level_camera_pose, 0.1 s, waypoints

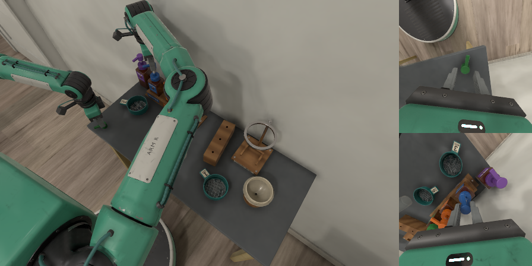R -187 644 686, 0 100 1, -30 -1 95, 24. L -409 790 524, 0 100 -1, -48 1 88, 40. Base. Camera 1617, 0 86 51, 100 0 0
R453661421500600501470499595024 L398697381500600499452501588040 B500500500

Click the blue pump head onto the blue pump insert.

R453663421500600501461499592011
